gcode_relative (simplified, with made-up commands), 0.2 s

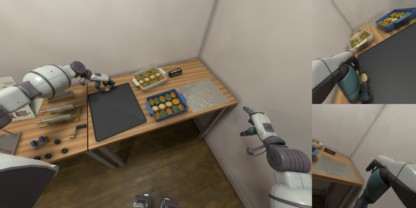R 516 -413 936, 56 -1 -83, 83 -2 56, 86, tips 21 -14 152, 22 130 153, 9 54 93. L 716 487 830, 1 0 -100, -65 76 -1, 17, tips 25 -31 133, 26 -83 135, 9 -54 86. Base. Head 9 53. Camera 129 12 1519, 59 9 -80, 15 -99 0

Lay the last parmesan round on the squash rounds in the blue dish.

T1 G91 G1 X0.0 Y0.0 Z0.0 A0.0 B0.0 C0.0 S85.8
T2 G91 G1 X-1.1 Y-14.5 Z31.7 A0.1 B-0.1 C2.4 S14.4
